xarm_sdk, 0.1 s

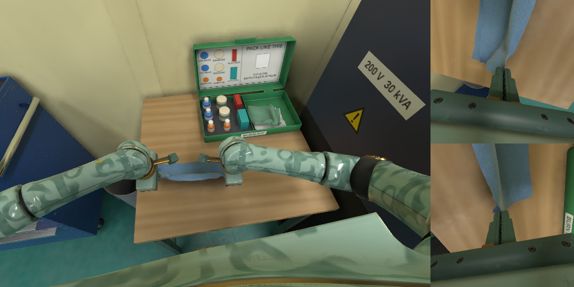R 380 -118 71, 22 -3 -97, 97 -10 23, 2. L 410 125 75, 21 -5 -98, -97 10 -22, 2. Base. Head -11 56. Camera 105 -14 687, 55 -11 -83, -20 -98 0
right.set_servo_cartesian([379.6, -118.4, 71.3, 167.0, 0.4, 84.0])
right.set_gripper_position(13)
left.set_servo_cartesian([410.0, 125.2, 75.1, -167.4, -1.7, -96.1])
left.set_gripper_position(17)
base.move(0.0, 0.0, 0.0)
head.move(-11.4, 56.2)

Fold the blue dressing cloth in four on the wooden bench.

right.set_servo_cartesian([371.8, -117.8, 63.9, 166.7, 0.3, 84.0])
right.set_gripper_position(33)
left.set_servo_cartesian([399.9, 125.1, 65.6, -166.8, -1.3, -96.2])
left.set_gripper_position(26)
base.move(-0.1, 0.1, 0.0)
head.move(-11.3, 56.2)
